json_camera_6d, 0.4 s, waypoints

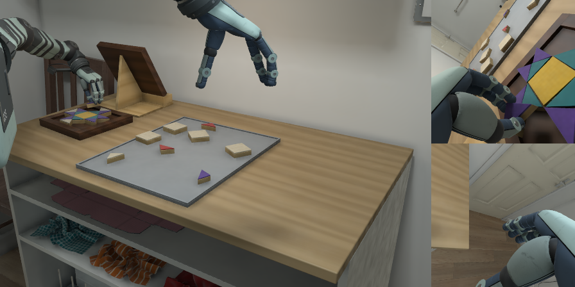R 27 -94 652, -1 92 38, 96 -11 27, 81, tips 13 -10 103, 18 89 104, 3 90 105, -11 90 102. L -406 -144 1491, 17 96 23, -77 -2 63, 17, tips 13 -24 105, 21 -53 105, 5 -53 106, -8 -35 50. Base. Camera 499, 0 -92 -38
{"right": {"position": [0.027, -0.094, 0.652], "rotation": [-0.291, -0.366, 0.884, 0.957, -0.106, 0.271], "gripper": 0.081, "thumb": [0.013, -0.010, 0.103], "index": [0.018, 0.089, 0.104], "middle": [0.003, 0.090, 0.105], "ring": [-0.011, 0.090, 0.102]}, "left": {"position": [-0.406, -0.144, 1.491], "rotation": [-0.612, 0.288, -0.737, -0.772, -0.018, 0.635], "gripper": 0.017, "thumb": [0.013, -0.024, 0.105], "index": [0.021, -0.053, 0.105], "middle": [0.005, -0.053, 0.106], "ring": [-0.008, -0.035, 0.050]}, "base": [0.000, 0.000, 0.000]}

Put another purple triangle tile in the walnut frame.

{"right": {"position": [0.027, -0.094, 0.652], "rotation": [-0.291, -0.366, 0.884, 0.957, -0.106, 0.272], "gripper": 0.081, "thumb": [0.013, -0.010, 0.103], "index": [0.018, 0.089, 0.104], "middle": [0.003, 0.090, 0.105], "ring": [-0.011, 0.090, 0.102]}, "left": {"position": [-0.406, -0.142, 1.494], "rotation": [-0.615, 0.291, -0.733, -0.772, -0.031, 0.635], "gripper": 0.002, "thumb": [0.014, -0.031, 0.103], "index": [0.020, -0.050, 0.104], "middle": [0.005, -0.049, 0.105], "ring": [-0.008, -0.035, 0.050]}, "base": [0.000, 0.000, 0.000]}
